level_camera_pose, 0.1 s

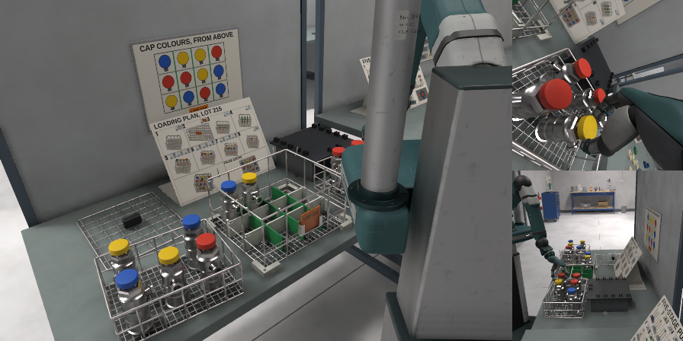R 371 529 1119, 36 91 18, -45 0 89, 47, tips 15 16 125, 23 78 126, 6 78 125. Base. Camera 1443, -3 46 89, 100 6 0
R593632530536591518455500589047t500500500i500500500m500500500 B500500500

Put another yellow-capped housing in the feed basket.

R593635530536591518455500589038t500503500i500496500m500495500
